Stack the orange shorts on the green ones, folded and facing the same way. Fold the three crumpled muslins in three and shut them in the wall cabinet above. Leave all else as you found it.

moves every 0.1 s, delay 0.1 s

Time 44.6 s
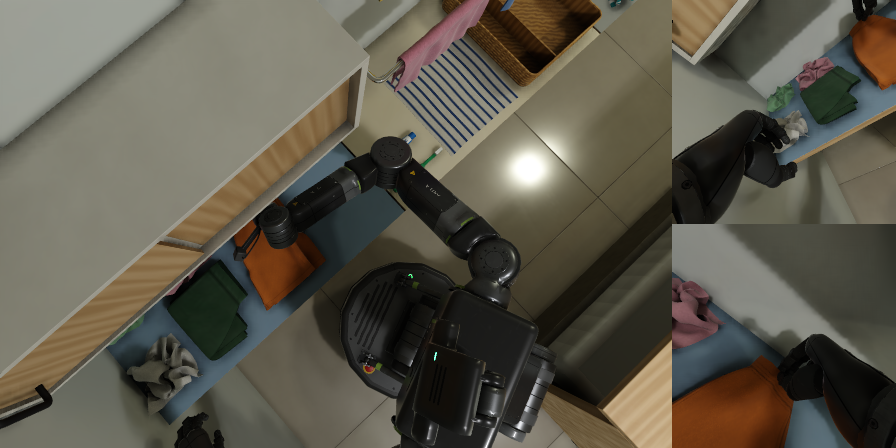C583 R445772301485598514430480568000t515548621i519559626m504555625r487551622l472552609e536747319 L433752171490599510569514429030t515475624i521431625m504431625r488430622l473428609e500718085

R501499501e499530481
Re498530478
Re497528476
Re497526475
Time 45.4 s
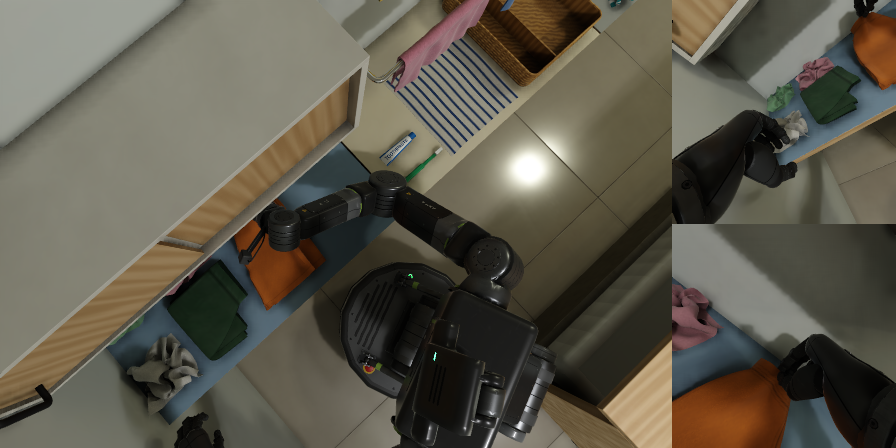C583 R446768300479596519429472565000t515548621i519559626m504555625r487551622l472552609e536768305 L433752171490599510569514429030t515475624i521431625m504431625r488430622l473428609e500718085

R509481494507496508500
R509481494507496508500
R509482494507496509500m500492496
R509482494507496509500
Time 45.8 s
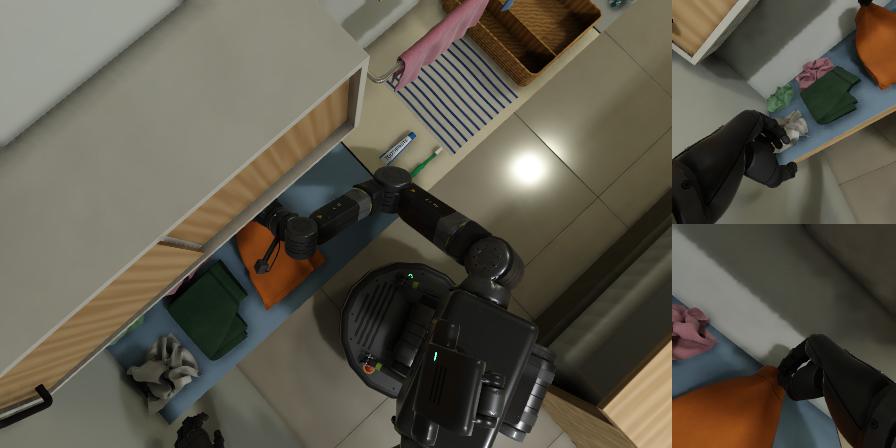C583 R449760298466590527430457557000t515548621i519559626m504555625r487551622l472552609e539768308 L433752171490599510569514429030t515475624i521431625m504431625r488430622l473428609e500718085

R509483494507496509500
R509484495507496509500
R510485494506495508500
R510486494504493507500
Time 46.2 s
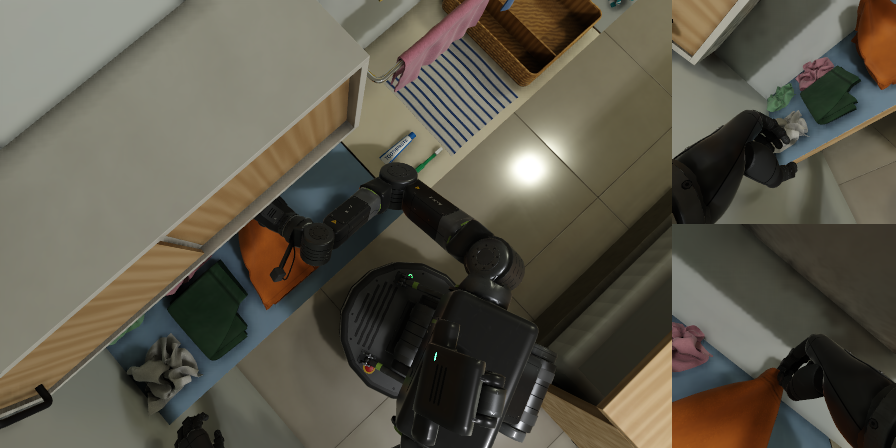C583 R452753296453582533434442548000t515548620i519559626m504555625r487551622l472552609e543769310 L433752171490599510569514429030t515475624i521431625m504431625r488430622l473428609e500718085

R510486494503492508500
R510485494503492508500
R510486494503492508500e515498512
R510486494503491508500
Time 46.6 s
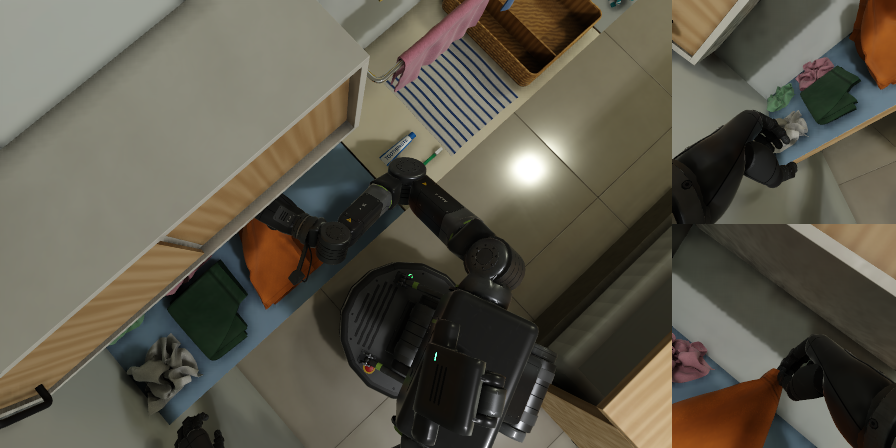C583 R455746293441574531436433537000t515548620i519559626m504555625r487551622l472552609e548770314 L433752171490599510569514429030t515475624i521431625m504431625r488430622l473428609e500718085

R511487494503491507500
R511487494503491507500
R510488494503491508500
R510489494503492508500
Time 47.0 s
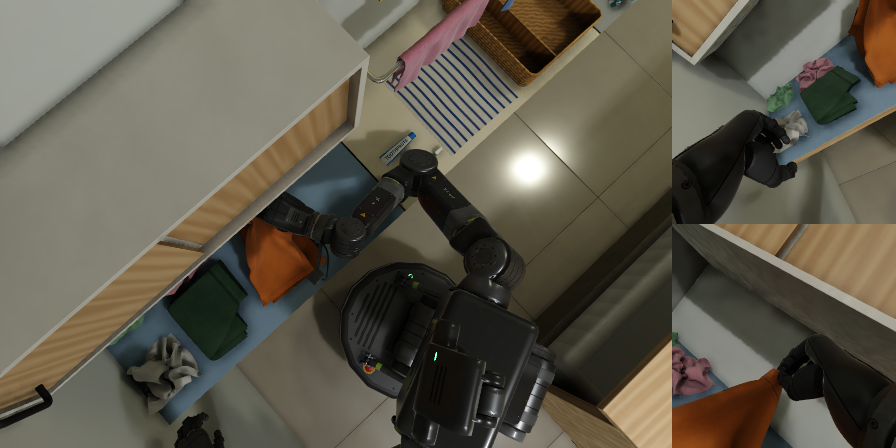C583 R459742290431567527439426527000t515548620i519559626m504555625r487551622l472552609e555769319 L433752171490599510569514429030t515475624i521431625m504431625r488430622l473428609e500718085

R510489495503492508500
R509490495503491508500
R509491495503491508500
R509492495503491507500
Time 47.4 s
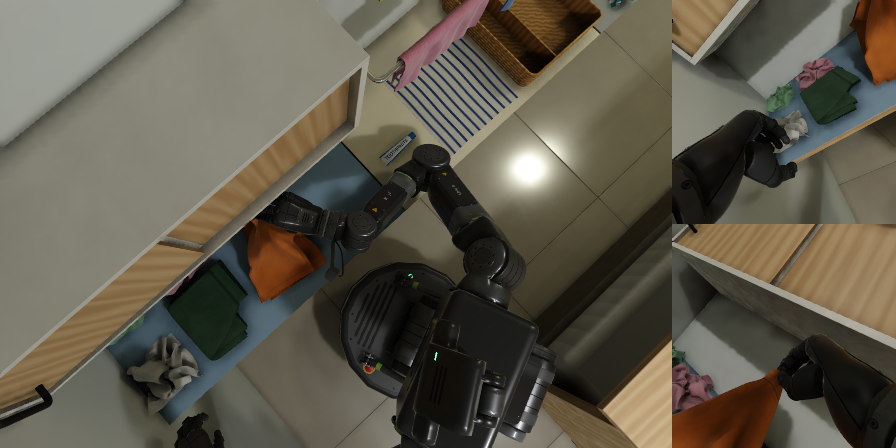C583 R462737287419556520446417514000t515548620i519558626m504555625r487551622l472552609e563769322 L433752170490599510569514429030t515475624i521431625m504431625r488430622l473428609e500718085

R508493496502491507500
R507494496500490506500
R507494496500489505500
R506493496500489505500
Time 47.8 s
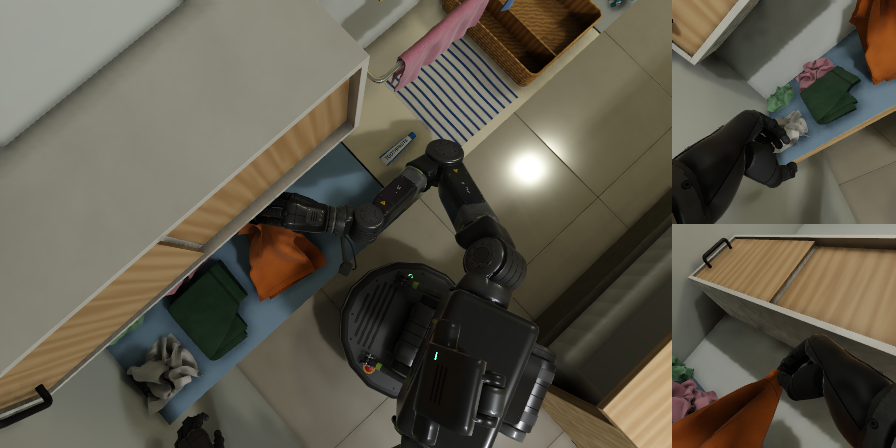C583 R465734284413548509452412505000t515548620i519558626m504555625r487551622l472552609e571768325 L433752171490599510569514429030t515475624i521431625m504431625r488430622l473428609e500718085

R506494496499489505500
R506494496499489505500
R505494496499489504500
R504495497499489504500
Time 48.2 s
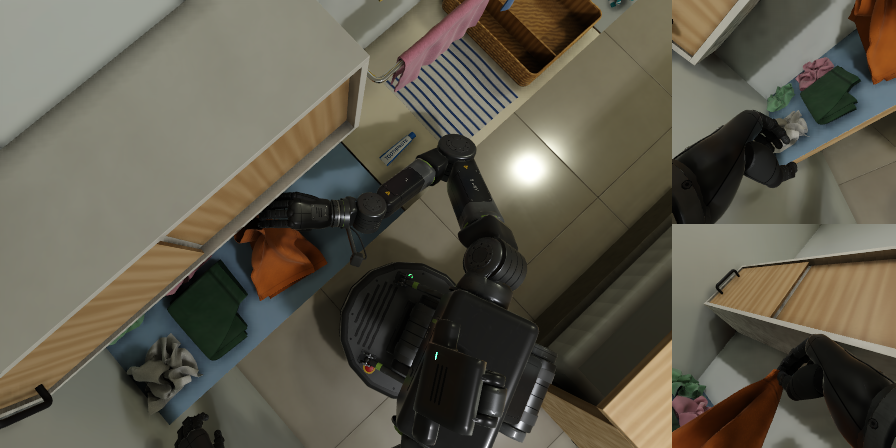C583 R467731282409542494458409499000t515548620i519558626m504555625r487551622l472552609e578766327 L433752171490599510569514429030t515475624i521431625m504431625r488430622l473428609e500718085

R504495497499489505500
R504496496499489505500
R503496496500489505500
R502497496500489504500
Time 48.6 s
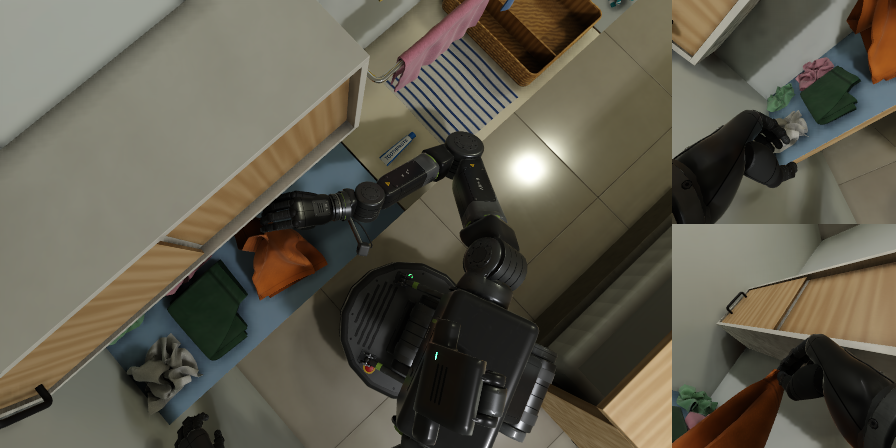C583 R468729280409536481464407494000t515548620i518558626m504555625r487551622l472552609e582765328 L433752171490599510569514429030t515475624i521431625m504431625r488430622l473428609e500718085

R502498497499489504500
R501498498499489505500
R499499497499489504500
R497499496500489501500
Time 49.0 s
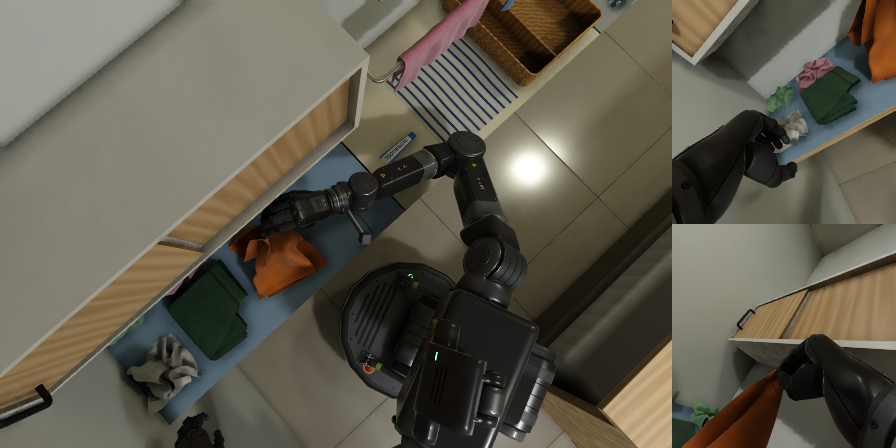C583 R468729277411530464473404489000t515548620i518558626m504555625r487551622l472552609e583765329 L433752171490599510569514429030t515475624i521431625m504431625r488430622l473428609e500718085

R495499494500488500500
R493499493500488500500
R491499490500488500500
R489499489500488500500
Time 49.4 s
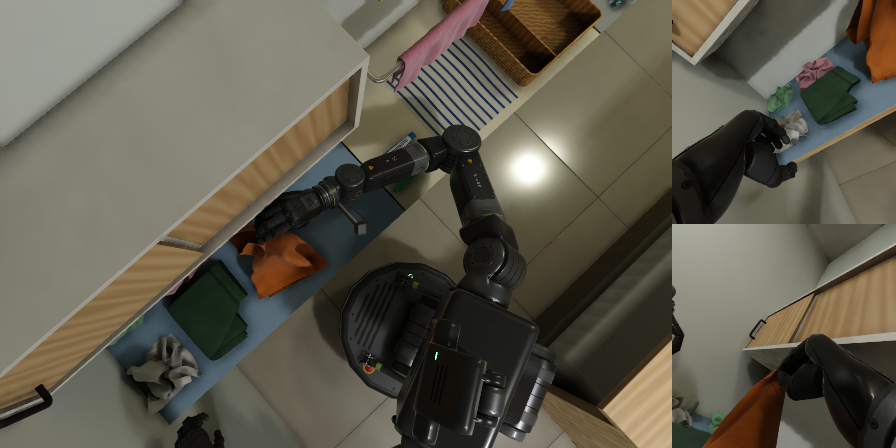C583 R466729274419529449475404484000t515548620i518558626m504555625r487551622l472552609e579760331 L433752171490599510569514429030t515475624i521431625m504431625r488430622l473428609e500718085

R488499489500488500500
R487499489500489500500
R491499492500492500500
R497499496
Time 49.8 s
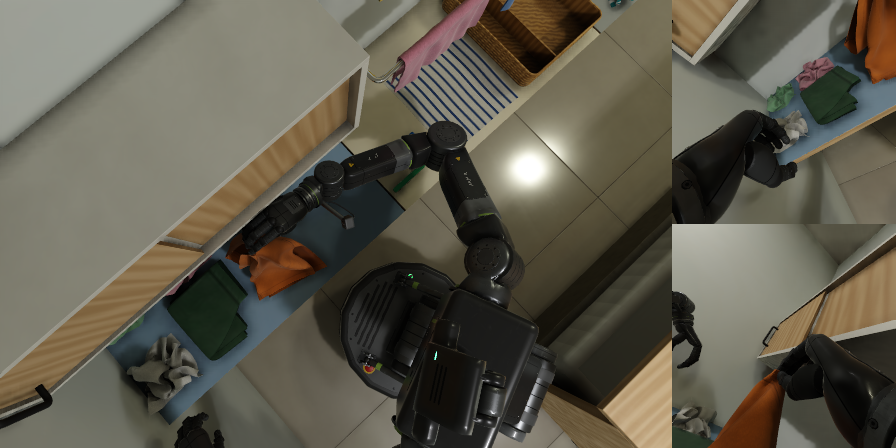C583 R461729269427529438478404481000t515548620i518558626m504555625r487551622l472552609e570756332 L433752171490599510569514429030t515475624i521431625m504431625r488430622l473428609e500718085

hold
hold
hold
hold
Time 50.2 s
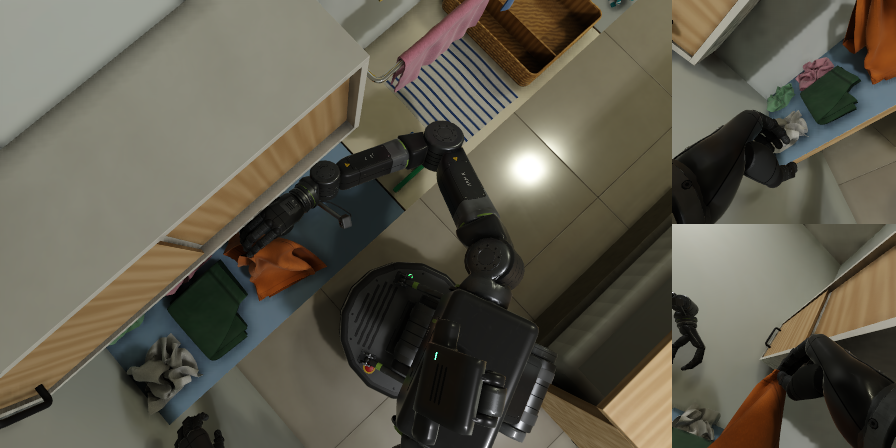C583 R460729268430529435479404480000t515548620i518558626m504555625r487551622l472552609e568755332 L433752171490599510569514429030t515475624i521431625m504431625r488430622l473428609e500718085

hold
hold
hold
hold
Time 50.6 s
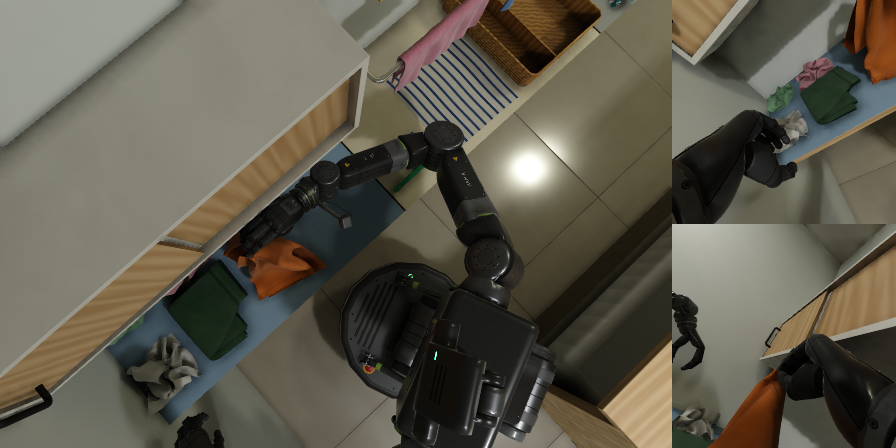C583 R460729268430529435478404480000t515548620i518558626m504555625r487551622l472552609e568755332 L433752171490599510569514429030t515475624i521431625m504431625r488430622l473428609e500718085

hold
R507499506501505500500
R514499512501510499500
R517499515501513498500
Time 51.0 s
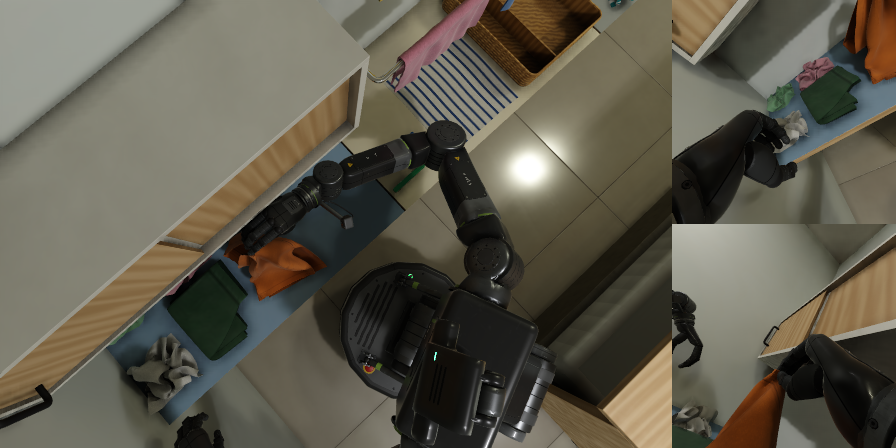C583 R461729269427530439477405480000t515548620i518558626m504555625r487551622l472552609e569755332 L433752171490599510569514429030t515475624i521431625m504431625r488430622l473428609e500718085

R515499514501513499500
R512499512501513499500
R509500511501513498500
R506500509501513498500
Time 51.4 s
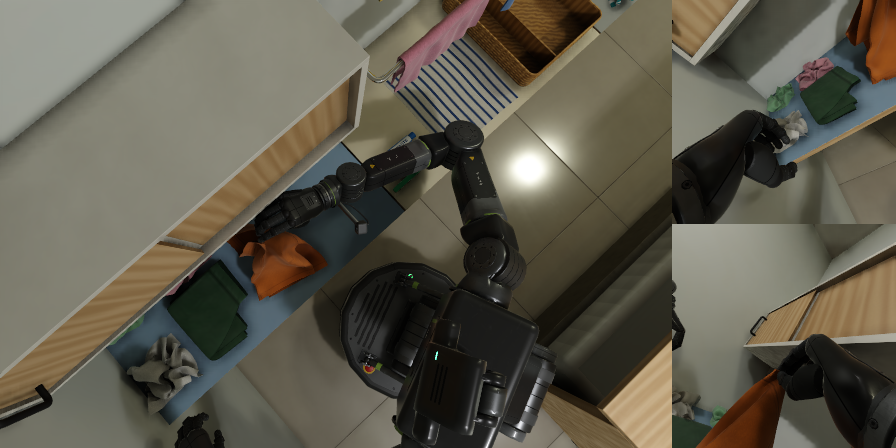C583 R467729276417533455471406484000t515548620i518559626m504555625r487551622l472552609e580757333 L433752171490599510569514429030t515475624i521431625m504431625r488430622l473428609e500718085

R504500506500513498500
R502500505500512497500
R500501505501512495500e500495502
R499501505501512495500r500499500e497492504
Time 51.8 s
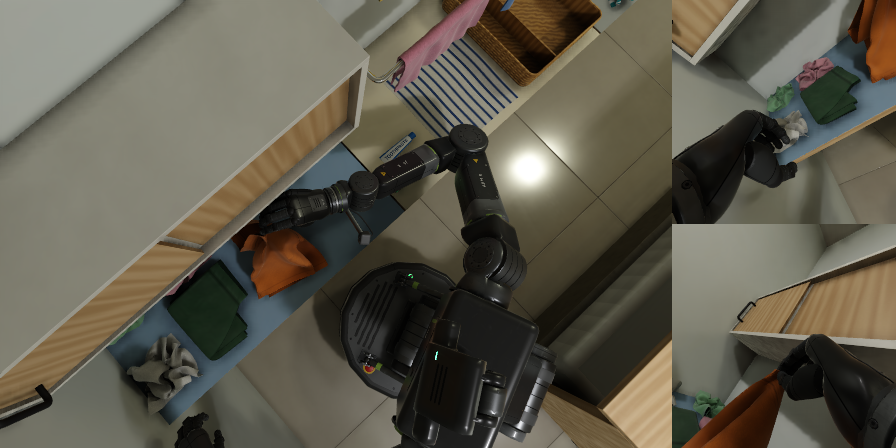C583 R467730279412537471465407489000t515548620i518559626m504555625r487551622l472552609e583760331 L433752171490599510569514429030t515475624i521431625m504431625r488430622l473428609e500718085

R498502505501512495500e494496502
R497503506501512495500
R497503506501512495500
R496504506500512494500
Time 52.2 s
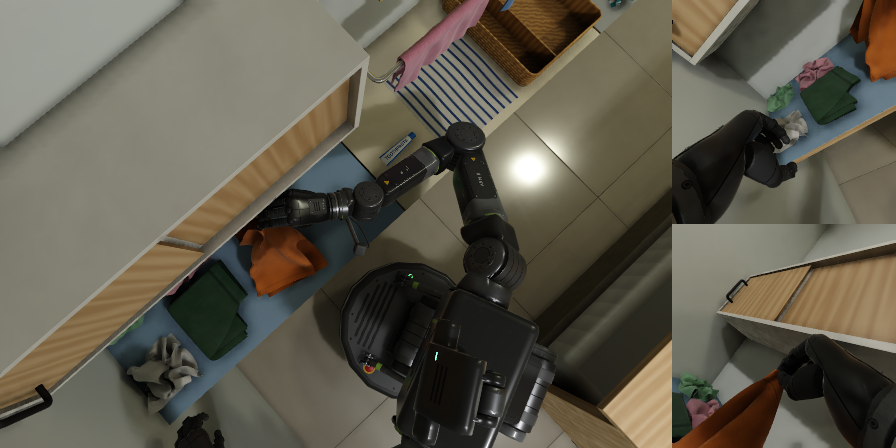C583 R466731282411544487456410495000t515548620i518559626m504555625r487550622l472552609e581758332 L433752171490599510569514429030t515475624i521431625m504431625r488430622l473428609e500718085

R496504506500512494500
R495504506501512495500
R495505506501512495500
R495504506501512495500
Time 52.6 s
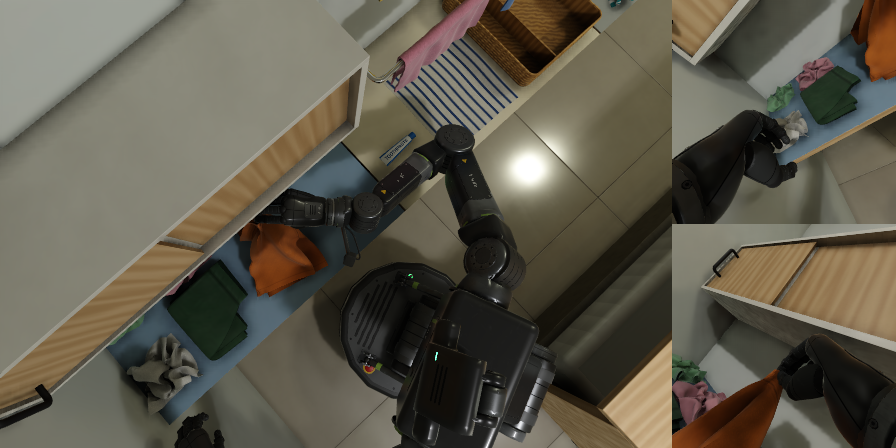C583 R464734285414551503449414503000t515548620i518559626m504555625r487550622l472552609e575759331 L433752171490599510569514429030t515475624i521431625m504431625r488430622l473428609e500718085

R494505506500512495500
R493506506499511494500
R493507506498510492500e479499495
R493508507497510492500e479498495
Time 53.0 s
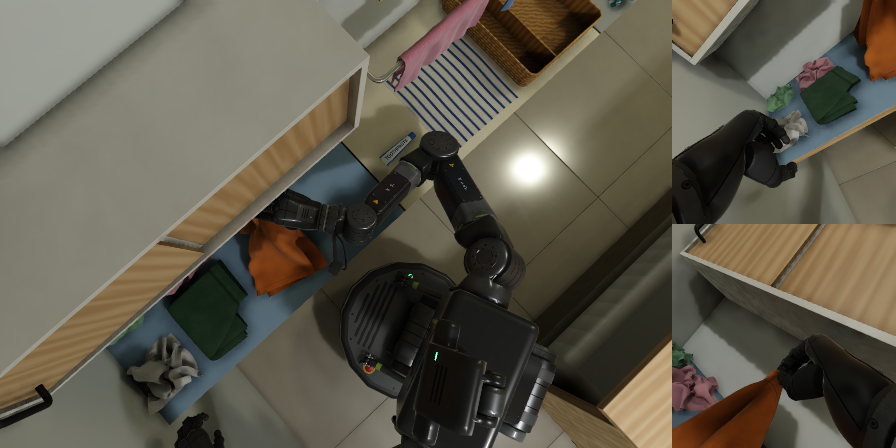C583 R461737288420558515444418511000t515548620i518559626m504555625r487550622l472552609e567762328 L433752171490599510569514429030t515475624i521431625m504431625r488430622l473428609e500718085

R492509507496510492500
R492510507496510492500
R491511508497510492500
R491512508497510492500
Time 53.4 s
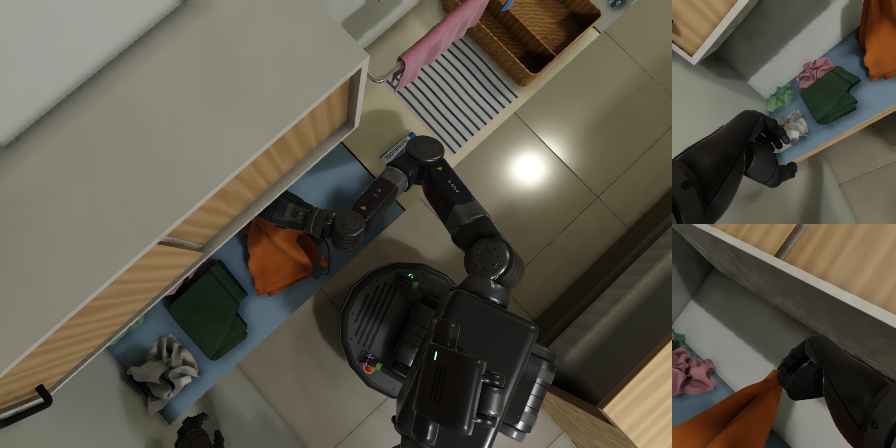C583 R458742291432569524436428526000t515548620i518559626m504555625r487550622l472552609e558762325 L433752171490599510569514429030t515475624i521431625m504431625r488430622l473428609e500719085

R491512508497510492500
R491513508497510492500
R491513508497510493500
R491514508497510493500
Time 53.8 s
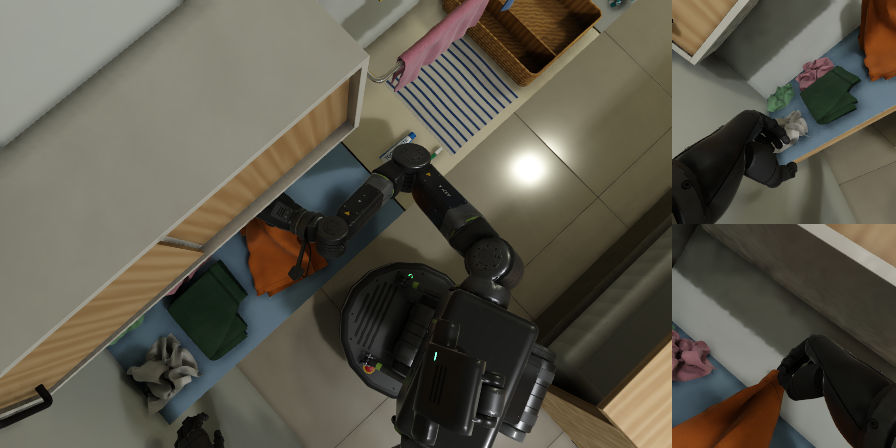C583 R454748295444578530433437539000t515549620i518559626m504555625r487550622l472552609e550763320 L433752170490599510569514429030t515475624i521431625m504431625r488430622l473428609e500719085

R491514508497510492500
R491514508495508491500
R491514508493507491500
R491515509493506492500e489496493
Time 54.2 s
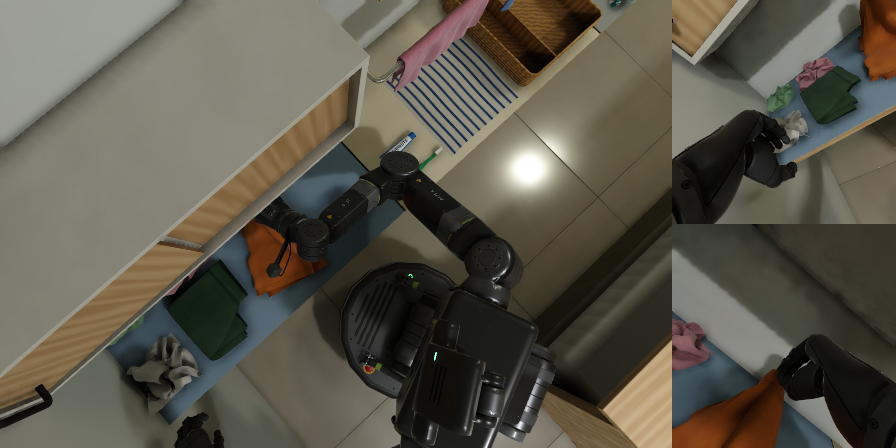C583 R450755298458586531431448551000t515549620i518559626m504555625r487550622l472552609e543763316 L433752170490599510569514429030t515475624i521431625m504431625r488430622l473428609e500719085

R491516509493506492500
R491517509492506491500
R490517508492506491500
R490518509492506491500
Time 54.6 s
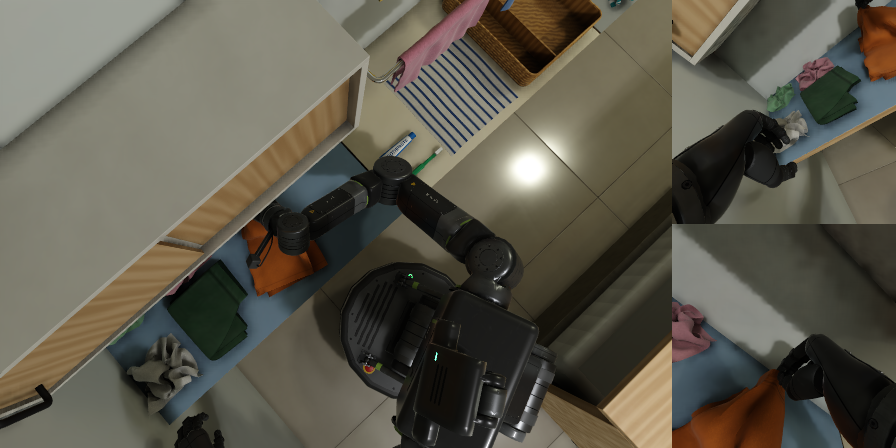C583 R446762301471592525431462561000t515549620i518559626m504555625r487550622l472552609e538762312 L433752171490599510569514429030t515475624i521431625m504431625r488430622l473428609e500718085

R491517508493505492500
R496510506496503495500
R500503502
hold
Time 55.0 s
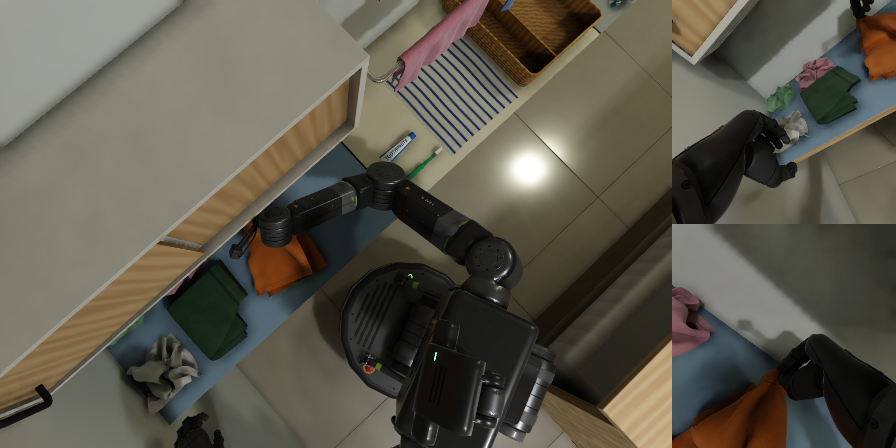C583 R443769304483597517432476569000t515548620i518559626m504555625r487550622l472552609e534761309 L433752171490599510569514429030t515475624i521431625m504431625r488430622l473428609e500718085

hold
hold
R507491505502498503500
R513484509504497505500
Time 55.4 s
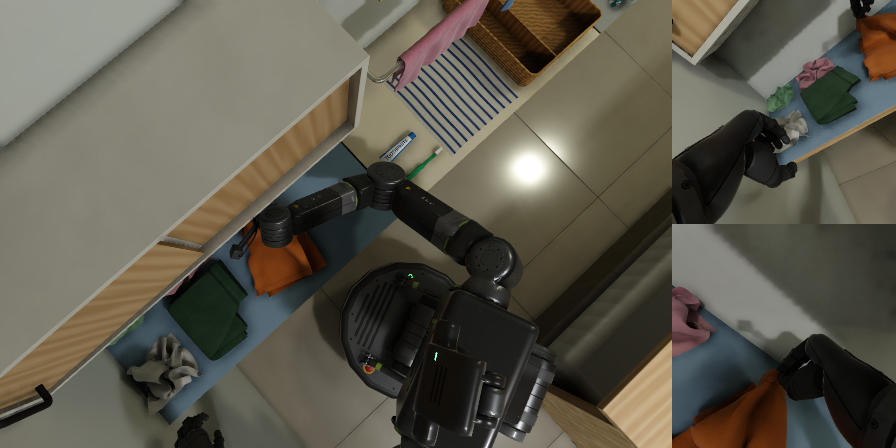C583 R443770304483597517432476569000t515548620i518559626m504555625r487550622l472552609e534762309 L433752171490599510569514429030t515475624i521431625m504431625r488430622l473428609e500718085

R516482511505496505500
R517484510505496505500
R517487511504496505500e520499517
R517491511504495505500
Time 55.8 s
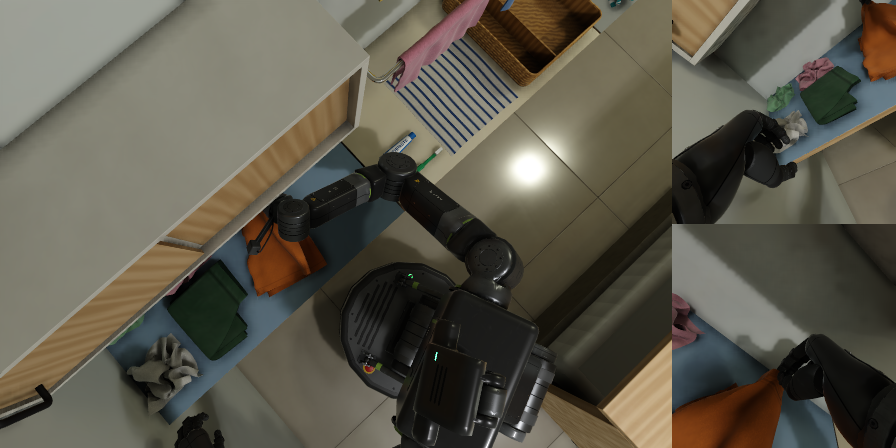C583 R449762308474594523430465562000t515549620i518559626m504555625r487550622l472552609e541762315 L433752171490599510569514429030t515475624i521431625m504431625r488430622l473428609e500718085

R517495512503495504500
R517498513502496502500
R517499514501497501500
R518500514500497501500
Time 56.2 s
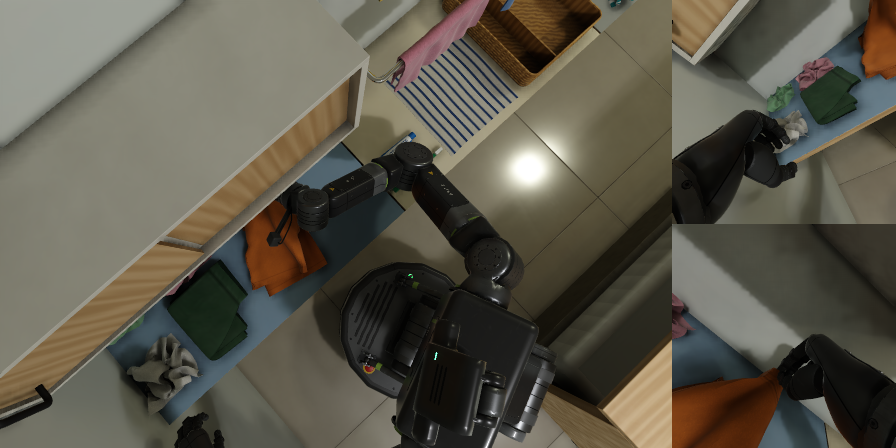C583 R456761313468591525428459556000t515549620i518559626m504555625r487550622l472552609e550762321 L433752171490599510569514429030t515475624i521431625m504431625r488430622l473428609e500718085

R518501514500496500500
R519503514500496500500
R519504515500496500500
R518504515500497500500
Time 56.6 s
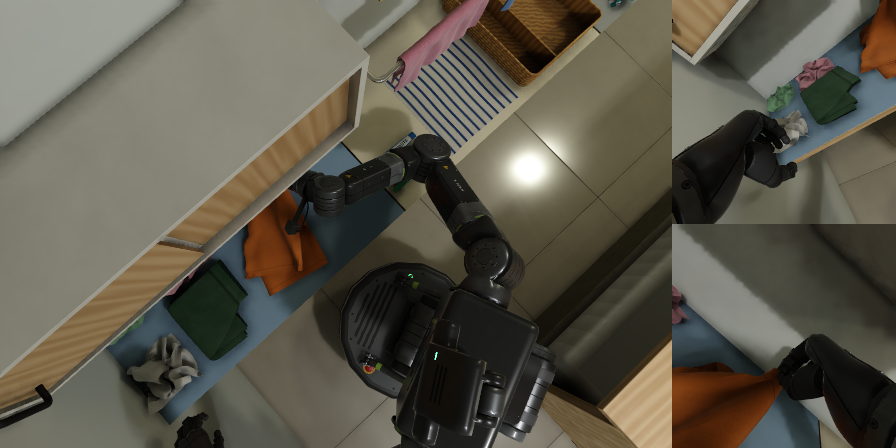C583 R463762319466591524425459552000t515549620i518559626m504555625r487550622l472552609e561762326 L433752171490599510569514429030t515475624i521431625m504431625r488430622l473428609e500718085

R512503509500498500500
hold
hold
hold
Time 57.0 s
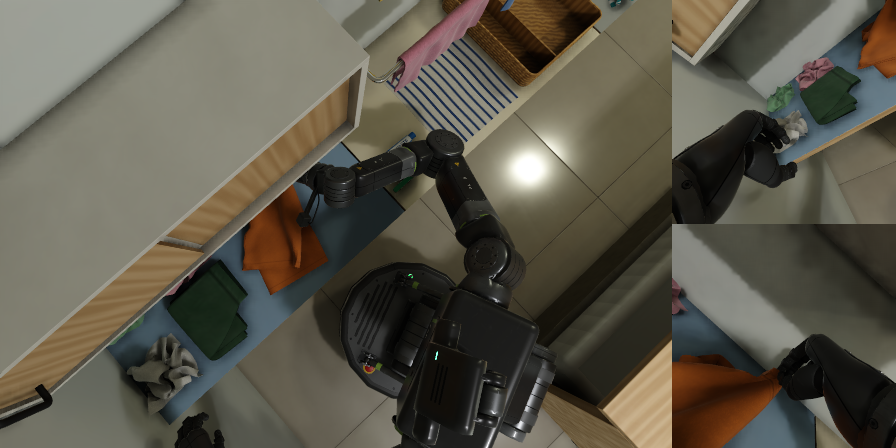C583 R467763322466591523424459550000t515549620i518559626m504555625r487550622l472552609e569762329 L433752171490599510569514429030t515475624i521431625m504431625r488430622l473428609e500718085

hold
hold
R501500501
Re501497502
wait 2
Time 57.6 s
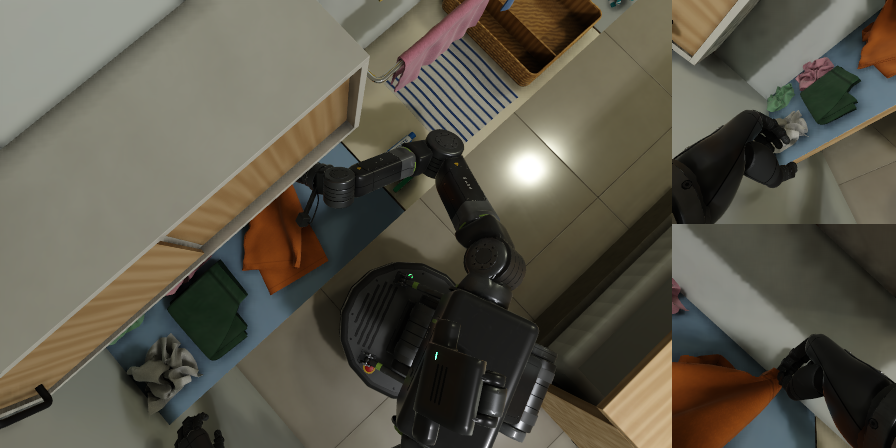C583 R467764322466591523424459550000t515549620i518559626m504555625r487550622l472552609e569761329 L433752171490599510569514429030t515475624i521431625m504431625r488430622l473428609e500718085

hold
hold
L501499516500504500500t500501500i500499500m500499500r500499500l500499500
L502499532501509501500t500502500i500498500m500498500r500498500l500498500
L501499540501511501500
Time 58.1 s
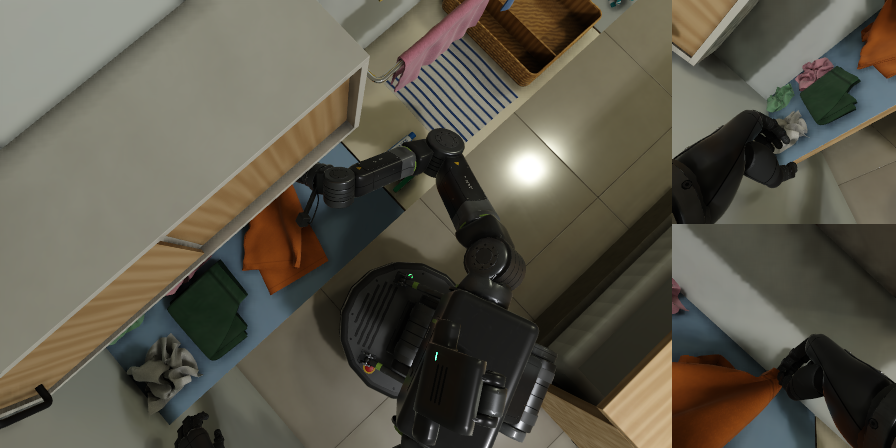C583 R467763322466591523424459550000t515549620i518559626m504555625r487550622l472552609e569761329 L433752173490599511567514428030t515476624i521431625m504430625r488430622l473428609e498719086

R500499501 L502499539501511501500t500503500i500498500m500498500r500498500l500498500
L502498539501511501500
L503498539501511501500t500502500i500498500m500498500r500498500l500498500
L503498538501511501500
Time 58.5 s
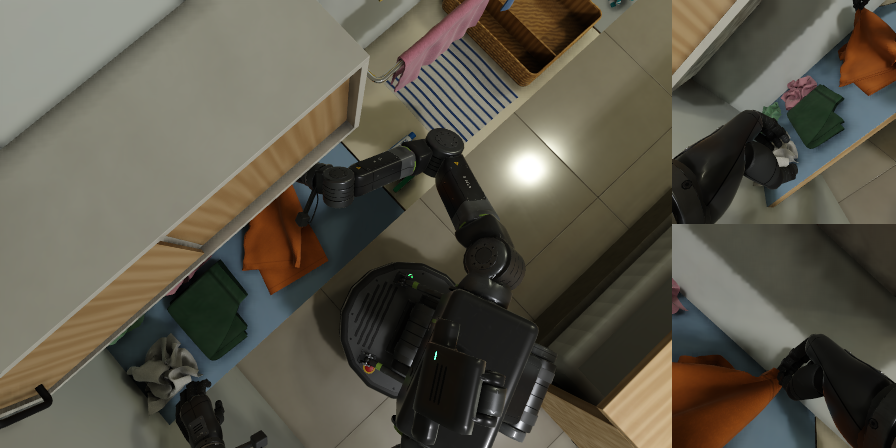C583 R467763322466591523424459550000t515549620i518559626m504555625r487550622l472552609e569761329 L434752190491599513554516418035t515478624i521428625m504428625r488428622l473425609e485727095

L503499538501510501500t500502500i500498500m500498500r500498500l500498500
L503499537501510501500
L503499537501511501500i500498500e478507529
L504500537501511502500i500499500r500499500
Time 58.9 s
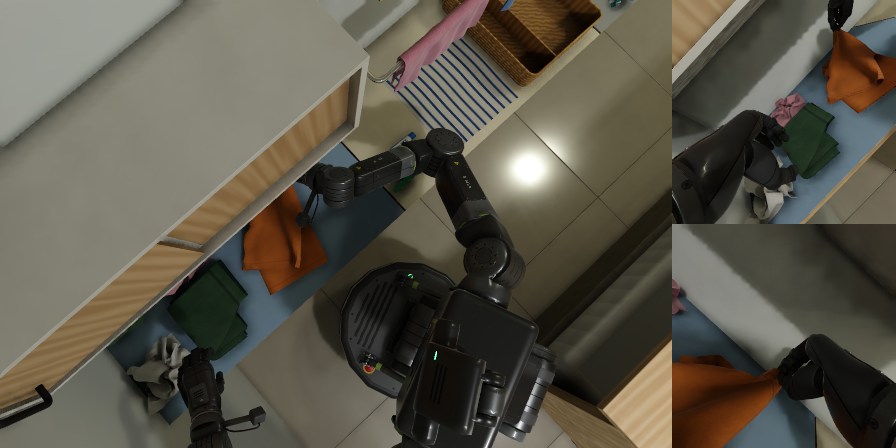C583 R467763322466591523424459550000t515549620i518559626m504555625r487550622l472552609e569761329 L435752206493598516541518410039t515480624i521426625m504426625r487425622l473423609e474733107

L504502537501510502500t500501500i500499500m500499500l500499500
L504504537502510502500
L504506537502510503500t500501500i500499500r500499500l500499500
L505507537502510503500
